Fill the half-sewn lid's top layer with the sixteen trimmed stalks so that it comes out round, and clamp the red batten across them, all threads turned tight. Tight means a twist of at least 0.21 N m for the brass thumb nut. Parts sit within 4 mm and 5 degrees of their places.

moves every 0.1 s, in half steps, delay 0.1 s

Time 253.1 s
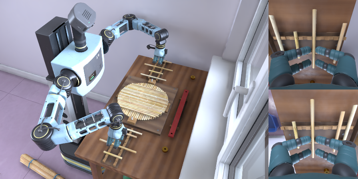C543 R481747422500600500537500593009t519488609i519513609m481512609r481487608e409704399 L545747578500600499538501593008t519512609i519488609m481487609r481512609e494701635

R497502500
hold
hold
R499522501 L499522501
R499544501 L499542501
R499554501 L499554501
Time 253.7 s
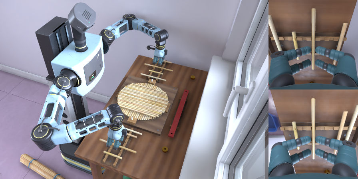C543 R481748421500600500537500593009t519488609i519513609m481512609r481487608e409704399 L545749578500600500538500593008t519512609i519488609m481487609r481512609e493701635

R497550500 L499550501
R497538500 L499538501
R497528500t500505500i500495500m500495500r500504500 L499528501t500495500i500505500m500505500r500495500
R499518501 L497518500
R499512501t500505500r500504500 L497510500t500495500i500505500
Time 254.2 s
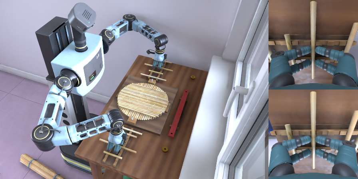C543 R481757421500600500537500593007t519488609i519512609m481512609r481488608e408706400 L545757579500600500538500593007t519511609i519488609m481488609r481512609e493702636

Rt500501500i500500501m500500501r500504500 Lt500501500i500499500m500500501
Ri500499500m500499500r500501500 Lt500498498i500503498m500502498r500497498
R500500500t500502498i500496497m500496497r500503498 L497500500501500501500i500504497m500504497r500497497
R499494501 L497494500
R499484501i500496498 L497482500m500503498r500497498
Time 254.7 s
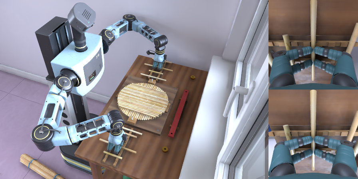C543 R481758421500600500537500593001t519492609i519509608m481508608r481491608e408706400 L545758579500600500538500593001t519508608i519491608m481491608r481508608e493702635

R497470500m500497498 L500470500
R497446500 L499446501t500497499i500504498m500504498r500496498
R498426504t500503498i500495497m500495497r500504497e511480498 L496426496
R510414526503500497500 L489414473497500500500t500496498i500505497m500505497r500495497
R524416554506500497500t500504497i500494496m500494496r500505496 L479416444494500503500t500496497i500506496m500506496r500494496
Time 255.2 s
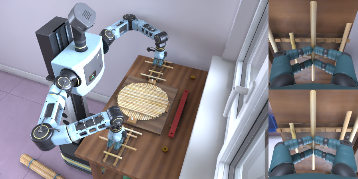C543 R481750422500600500537500593001t519491609i519508609m481508608r481491608e408704399 L544750578500600500537500593001t519508609i519491609m481491609r481508609e493701635

R538438587509500498500 L469438412491500502500i500507495m500507495r500494495e548514464
R549464610511500498500t500505497i500493495m500493496r500506496 L460464388490500504500
R556484624513500496500 L454484372488500505500t500495496i500508494m500508494r500493494
R558494632514500495500i500492494m500492495r500507495 L448494366487500506500
R559498633513500494500 L447498364487500506500
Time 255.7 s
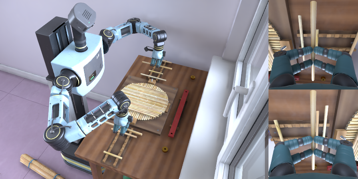C543 R489741439502600505537494593001t519492609i519508609m481508609r481491608e422705400 L538741560498600495537506593001t519508609i519491609m481491609r481508608e502704629

R559500636515500492500 L447500362486500505500
R559504636515500492500 L447504362486500505500
R556510630514500495500e600518547 L448510366486500505500
R547528608512500495500e576520542 L457526388488500505500
R534544582 L467544416490500504500
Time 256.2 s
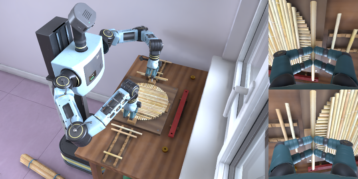C543 R501741464505599514537486592001t519492609i519508609m481508609r481491608e442709407 L529741534495599487537514592001t519508609i519491609m481491609r481508608e514711613

R520550552 L480550448
R510546529 L486546472
R504532513503500497500 L492530488
hold
hold
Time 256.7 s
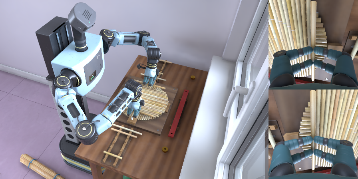C543 R505749473506599516537483591001t519492609i519508609m481508609r481491608e449713411 L526749525493598484537518591001t519508609i519491609m481491609r481508608e516716607

hold
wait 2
R499508501 L499510499
R498516504 L499518496
R498522504 L497522494
R498520504 L499520496
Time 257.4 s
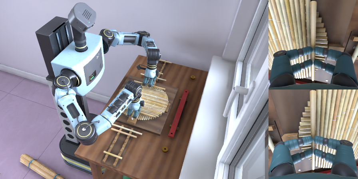C543 R505751473507598517537482591001t519492609i519508609m481508609r481491608e448714411 L526751525493598483537518591001t519508609i519491609m481491609r481508608e516717607

R500514503 L497514497
R500508503t500504498i500494496m500494496r500506496 Lt500496497i500506495m500506495r500495496
Rt500501499i500498499m500498499r500502499 Lt500499499i500502499m500502499r500498499
R499500501t500499500i500501500m500501500r500499500 Lt500501500i500499500m500499500r500501500
Rt500496500i500504500m500503500r500496500 Lt500503500i500496500m500496500r500503500
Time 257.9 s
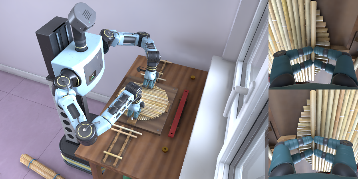C543 R505754474507598517537482591001t519491609i519508609m481508609r481491609e448715412 L526754524493598483537518591001t519508609i519491609m481491609r481508608e516718607

R497498500m500504500 Lt500504500r500504500
Rr500497500 Li500497500m500497500
hold
hold
L499498501
